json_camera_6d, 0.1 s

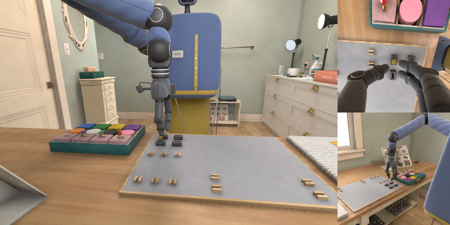R -23 54 659, 3 97 25, 13 -25 96, 21, tips 0 -23 177, 15 21 178, -15 21 178. Base. Camera 1059, -2 -97 -26
{"arm": {"position": [-0.023, 0.054, 0.659], "rotation": [-0.991, -0.003, 0.132, 0.129, -0.255, 0.958], "gripper": 0.021, "thumb": [0.000, -0.023, 0.177], "index": [0.015, 0.021, 0.178], "middle": [-0.015, 0.021, 0.178]}, "base": [0.000, 0.000, 0.000]}

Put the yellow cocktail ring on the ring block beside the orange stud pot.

{"arm": {"position": [-0.023, 0.068, 0.661], "rotation": [-0.991, -0.010, 0.131, 0.129, -0.254, 0.958], "gripper": 0.021, "thumb": [0.000, -0.023, 0.177], "index": [0.015, 0.021, 0.178], "middle": [-0.015, 0.021, 0.178]}, "base": [0.000, 0.000, 0.000]}
